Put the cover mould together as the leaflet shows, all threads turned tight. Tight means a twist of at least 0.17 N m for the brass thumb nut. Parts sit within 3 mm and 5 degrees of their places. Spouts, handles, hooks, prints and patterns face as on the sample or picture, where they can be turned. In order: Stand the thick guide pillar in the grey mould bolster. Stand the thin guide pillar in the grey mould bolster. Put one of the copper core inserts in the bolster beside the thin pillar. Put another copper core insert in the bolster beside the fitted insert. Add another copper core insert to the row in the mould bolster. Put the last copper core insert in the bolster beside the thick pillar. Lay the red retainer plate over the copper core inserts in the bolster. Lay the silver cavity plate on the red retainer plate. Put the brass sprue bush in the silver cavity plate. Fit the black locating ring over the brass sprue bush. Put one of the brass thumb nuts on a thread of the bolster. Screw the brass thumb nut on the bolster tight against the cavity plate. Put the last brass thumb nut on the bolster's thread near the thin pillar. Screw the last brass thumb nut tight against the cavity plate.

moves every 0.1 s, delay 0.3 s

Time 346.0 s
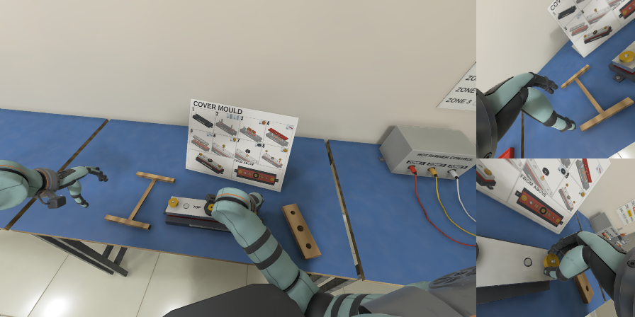C549 R512645321500600501568499574023t510522604i522555606m505558605e546628254 L402621322506600503489504401069t513502604i520419605m505419606e369563231 E484545

Rt501495500i499507500m500505500
Rt502494500i498509499m500506500
Rt503496500i498507499m500503500
Ri499502500
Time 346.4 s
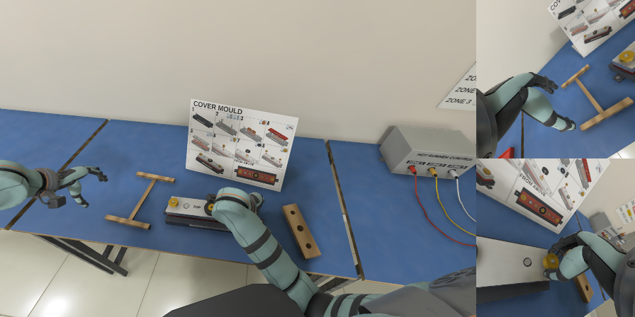C549 R512645322500600501568499573028t509519604i522558606m505561606e546628254 L402621322506600503489504401069t513502604i520419605m505419606e369563231 E484545

R501498500500497500500t502500500m501499500
R501498500500483500500e528501512
R501499499500468501500i500499500
R502499499500461501500
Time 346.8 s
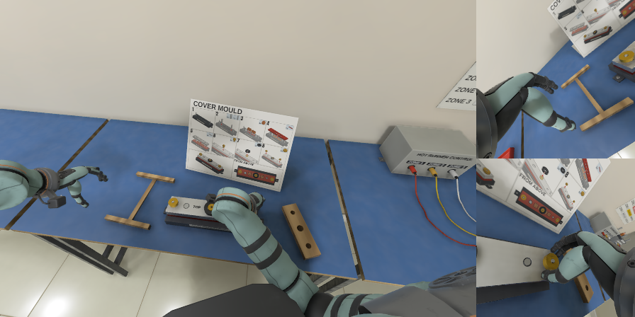C549 R512645322500600500567500574038t512514604i520566605m505565606e546628254 L401621322506600503489504401069t513502604i520419605m505419606e369563231 E484545

R502499499499460500500e563486534
R501499499499460500500
R501499500499460501500
R501498500499460501500
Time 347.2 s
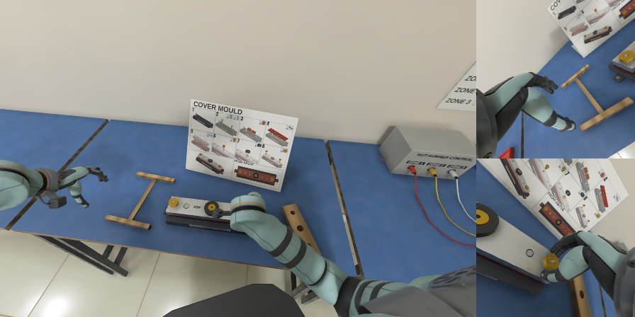C549 R512645322500600501526499597038t512514604i520565606m506565606e564628262 L401621323506600503489504401069t513502604i520419605m505419606e369563231 E484545

R501498499500463501500e543463530
R501498498500477501500
R501498499499492501500
hold
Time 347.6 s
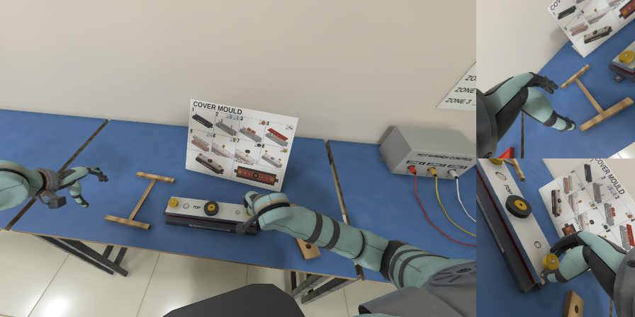C549 R512645322501600501466500594037t512514604i520564606m506564606e589616277 L401621322506600503489504401069t513502604i520419605m505419606e369563231 E484545

R500499499
hold
Rt500505500i500494500m500494500
hold
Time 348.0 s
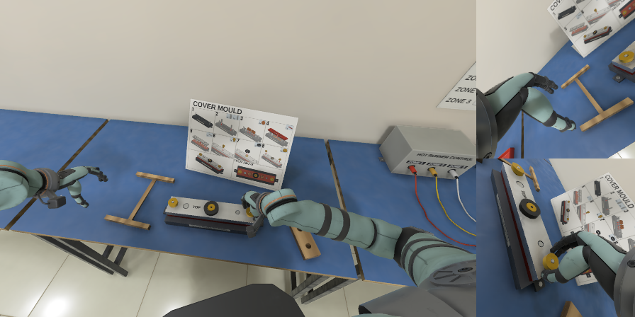C549 R512645321500600500454500589037t512514604i520564606m506564606e595609282 L401621322506600503489504401069t513502604i520419605m505419606e369563231 E484545

Ri500494500m500494500
Rt500504500i500493500m500494500
Rt500504500i500493499m500499499
Rt500501500i499498499m500498499
Rt501511497i498494498m499493497
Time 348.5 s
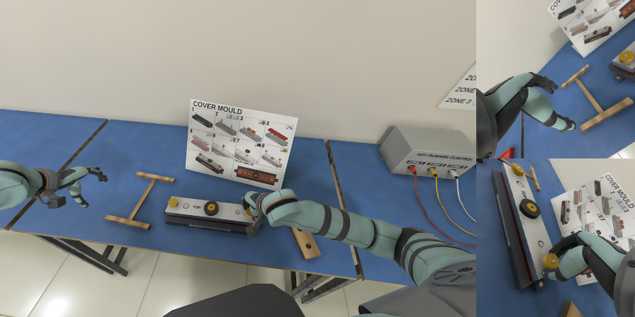C549 R512645321500600500454500589028t513518604i520559606m506560606e595609282 L401621322506600503489504401069t513502604i520419605m505419606e369563231 E484545

Rt502521494i498490497m499488496
R501498499500504500500t502521494i499488497
R501498499500511500500i499487497m500488496
R501498499500515500500t502520494
R501498499500516500500t504523492i497487496m499487495
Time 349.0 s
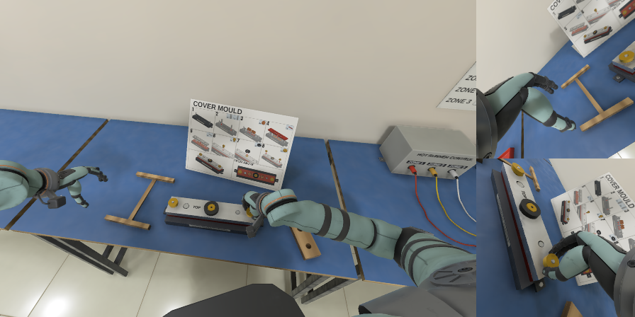C549 R512645321500600500454500589024t513520604i520557605m505558605e595609282 L401621322506600503489504401069t513502604i520419605m505419606e369563231 E484545

R501499499500515500500t506526490i497486495m499485494
R501499500501513499500t508529488i496485494m499483493
R502498500501512499500
R502498499500512500500t511529489
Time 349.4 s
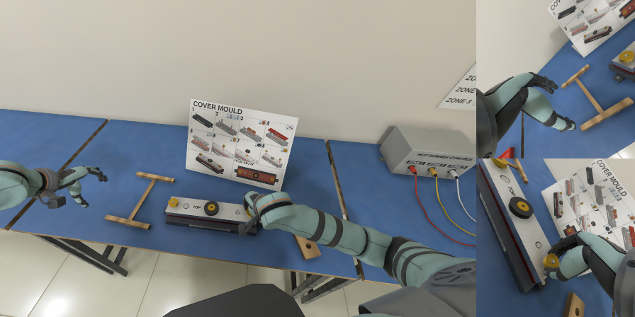C549 R512645321499600500473500596023t509521604i521555606m506558606e590615278 L401621322506600503489504401069t513502604i520419605m505419606e369563231 E484545

R502498500500512500500
R503498500500511500500
R503498499500511500500t515530488e486507493
R503498499500512500500
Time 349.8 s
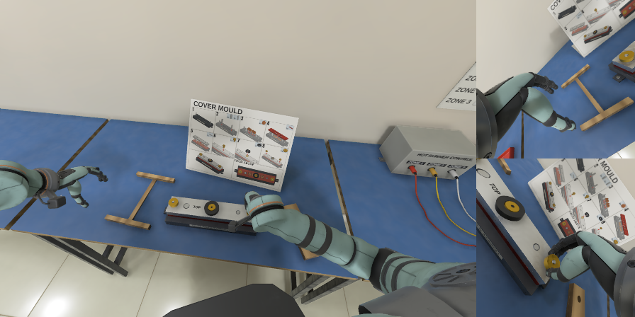C549 R512645321500600500491500600022t506522603i521554605m507558606e583620273 L401621322506600503489504401069t513502604i520419605m505419606e370563231 E484545

R503498499500512500500t517529488
R503499499500512499500
R504499499500510499500
Rm497481492
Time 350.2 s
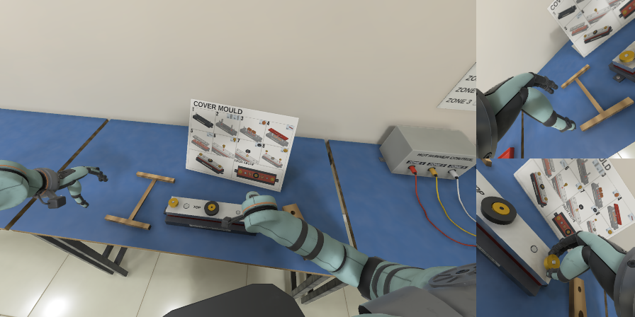C549 R512645321499600500507500600022t507521604i520554605m507558606e577623270 L402621322506600503489504401069t513502604i520419605m505419606e370563231 E484545

hold
hold
Rt507515496i499493498m498490497
Rt499500500i500499500m501500500
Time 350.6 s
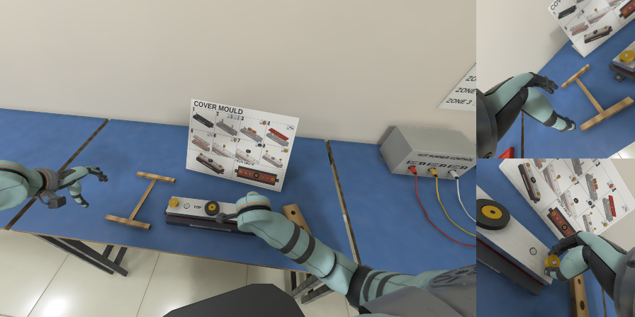C549 R512645321500600500519500598022t510522604i520554605m508559606e572625266 L402621322506600503489504401069t513502604i520419605m505419606e370563231 E484545

Rt500499500i500501500m501501500
Rt500499500i499502500m500501500
Rt501499500i499502500m500502500
Rt500498500i499502500m500502500
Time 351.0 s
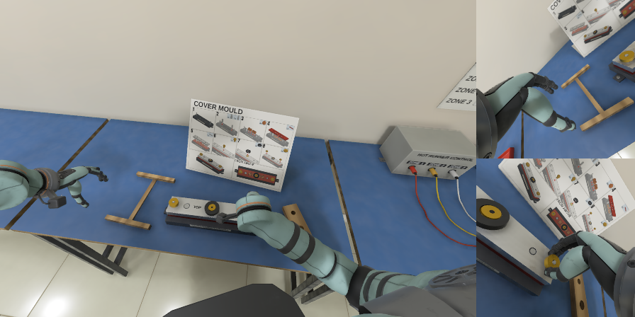C549 R512645321500600500519500598024t509520604i521555605m508560606e572625266 L402621322506600503489504401069t513502604i520419605m505419606e370563231 E484545

Rt501493500i499507500m499506499
Rt502494500i499507499m498503499
Rt503497500
Ri500502500
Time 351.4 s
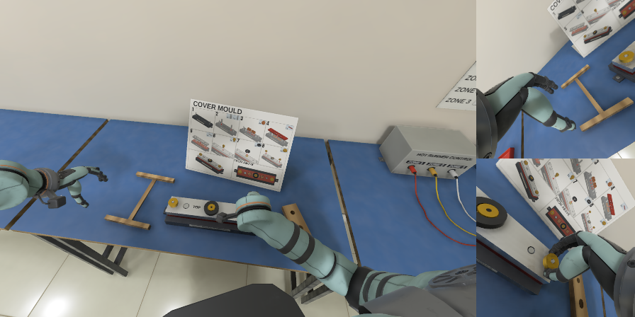C549 R512645321500600500520500598030t510518604i521559606m508562606e571626266 L401621322506600503489504401069t513502604i520419605m505419606e369563231 E484545

R500498500501491500500
R500498500501475501500i500499501e539481526
R502499499500464501500i500499500m500499500
R503499499499461500500
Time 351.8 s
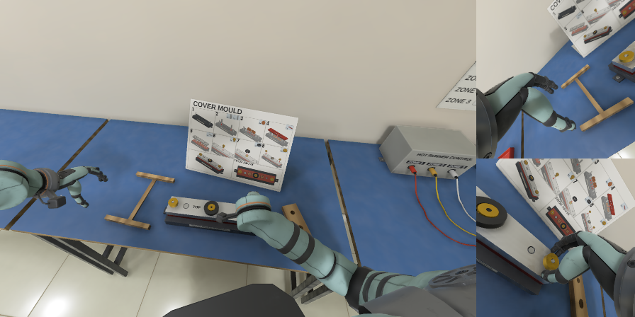C549 R512645322500600500518500598038t512514604i520565605m506565605e571626266 L401621322506600503489504401069t513502604i520419605m505419606e369563231 E484545

R502499499499460500500
R500498499499460501500
R500498499499460501500
R500498500499460501500
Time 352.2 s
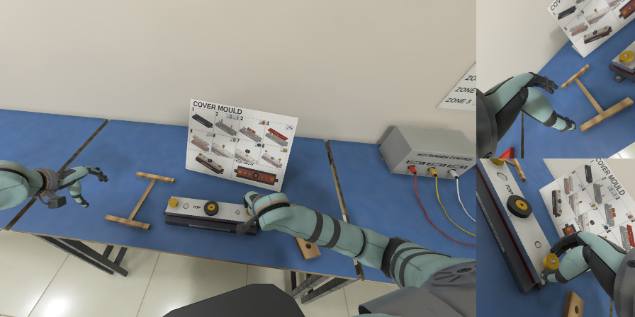C549 R512645322501600501465500594037t512514604i520564605m506564605e589615278 L401621322506600503489504401069t513502604i520419605m505419606e369563231 E484545

R501497500500469501500
R501497499500486501500
R501498499
R501499499
